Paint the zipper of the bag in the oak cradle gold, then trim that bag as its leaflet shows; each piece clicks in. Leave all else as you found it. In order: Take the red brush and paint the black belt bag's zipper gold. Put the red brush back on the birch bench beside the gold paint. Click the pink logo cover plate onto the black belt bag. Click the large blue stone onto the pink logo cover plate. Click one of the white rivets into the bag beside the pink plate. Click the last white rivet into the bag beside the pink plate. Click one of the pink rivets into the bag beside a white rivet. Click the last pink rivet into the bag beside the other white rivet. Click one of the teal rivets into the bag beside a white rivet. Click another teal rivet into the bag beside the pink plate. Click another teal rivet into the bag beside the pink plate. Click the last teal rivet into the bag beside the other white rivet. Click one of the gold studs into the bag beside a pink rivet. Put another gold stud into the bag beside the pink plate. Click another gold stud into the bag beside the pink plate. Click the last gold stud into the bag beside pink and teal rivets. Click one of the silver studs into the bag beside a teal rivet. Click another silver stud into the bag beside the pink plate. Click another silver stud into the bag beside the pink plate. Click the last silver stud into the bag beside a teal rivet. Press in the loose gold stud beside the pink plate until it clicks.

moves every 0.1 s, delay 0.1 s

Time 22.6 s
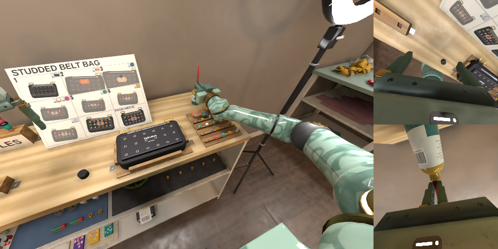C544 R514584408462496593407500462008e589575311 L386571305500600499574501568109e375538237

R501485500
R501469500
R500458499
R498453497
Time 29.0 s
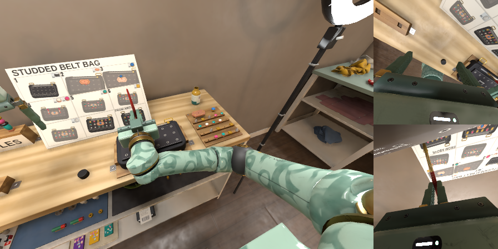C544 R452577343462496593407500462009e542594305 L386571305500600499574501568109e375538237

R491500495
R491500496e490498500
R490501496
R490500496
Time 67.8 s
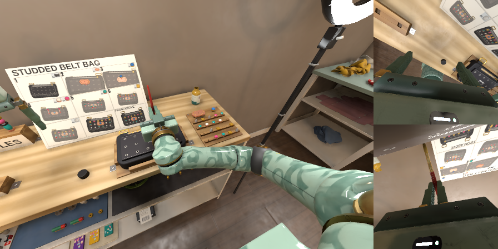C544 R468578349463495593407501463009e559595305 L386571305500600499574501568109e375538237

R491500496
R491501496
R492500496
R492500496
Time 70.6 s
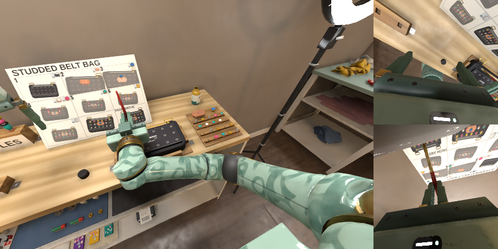C544 R445578340463495593407501463009e535597299 L386571305500600499574501568109e375538237

R493499497
R496495498e495497502
R499489500e497495504
R504480503e499494506
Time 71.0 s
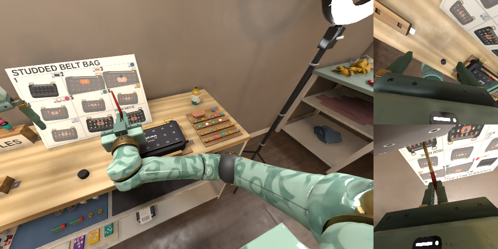C544 R443576339462496593407500462009e533596299 L386571305500600499574501568109e375538237

R510475508e504493509
R520480519e517492514
R530487530e530491518
R535490534e537491519
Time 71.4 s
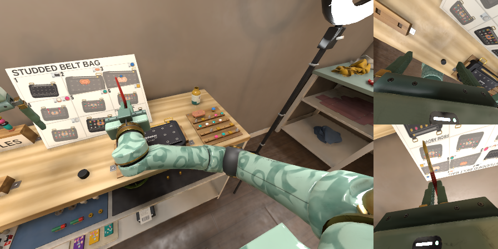C544 R450568346462496593407500462009e536593303 L386571305500600499574501568109e375538237

R536491534e538490517
R535491534e538488515
R533492532e536486512
R527494525
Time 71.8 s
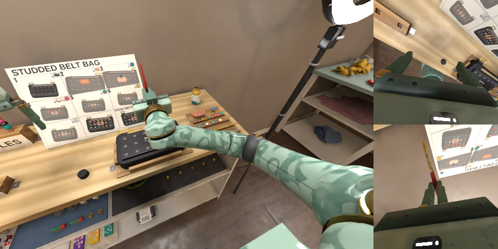C544 R467564362462496593407500462009e556587312 L386571305500600499574501568109e375538237

R519495517
R509497508
R502499502
hold
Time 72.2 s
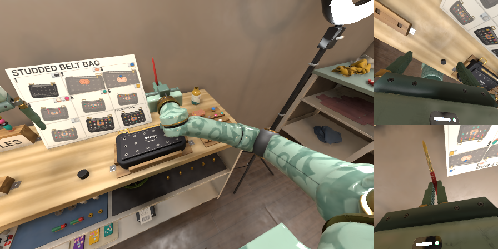C544 R472563367462496593407500462009e561585314 L386571305500600499574501568109e375538237

hold
R494503489
R486507478
R479510468
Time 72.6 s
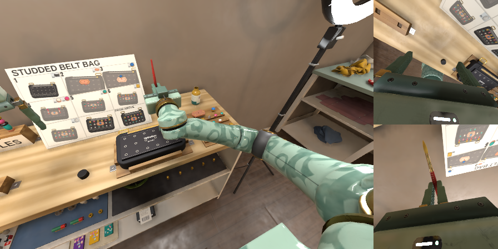C544 R470564364462497593407500462009e560585313 L386571305500600499574501568109e375538237

R475512463
R474514462
R476515465
R484517476
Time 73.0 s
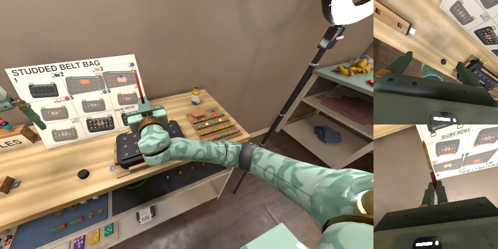C544 R459570349462496593407500462009e549593307 L386571305500600499574501568109e375538237

R494519489
R499517497
R500510500
R498505499
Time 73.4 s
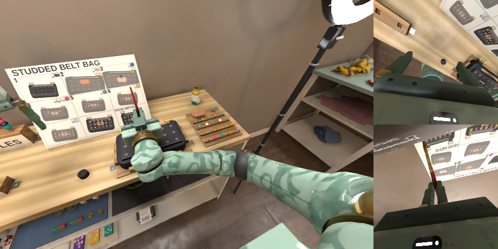C544 R456577344462496593407500462009e546597302 L386571305500600499574501568109e375538237

R496502498
R496501498
R496501498
R496500498
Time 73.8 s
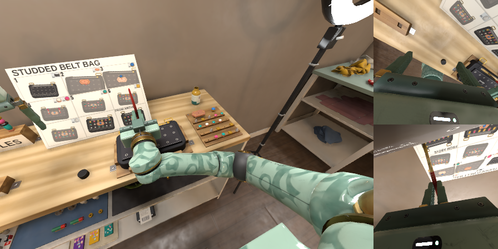C544 R454578344463496593407500462009e544597302 L386571305500600499574501568109e375538237

R496500498
R499500499
R503500501
R505500502
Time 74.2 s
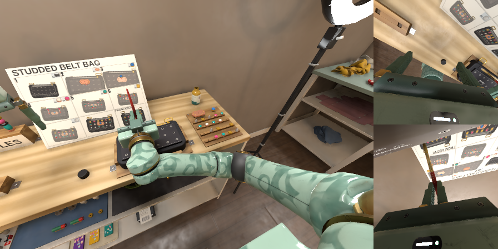C544 R454577343462496593407500462009e544597301 L386571305500600499574501568109e375538237

R505501501
R504501501
R504500502
R504495501e502497505
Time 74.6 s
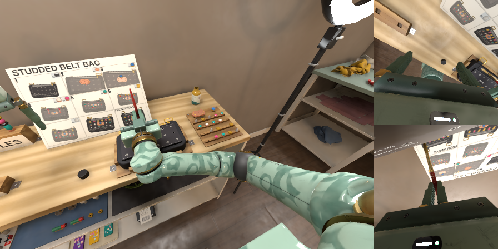C544 R455578344462496592407500462009e545597302 L386571305500600499574501568109e375538237

R502488500
R503481501
R507476502
R520479507
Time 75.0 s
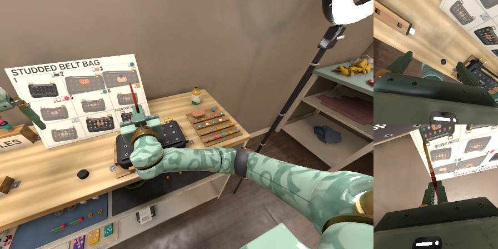C544 R457572344462497593407500462009e545596303 L386571305500600499574501568109e375537237

R532484513
R538487515
R538489515
R530492511
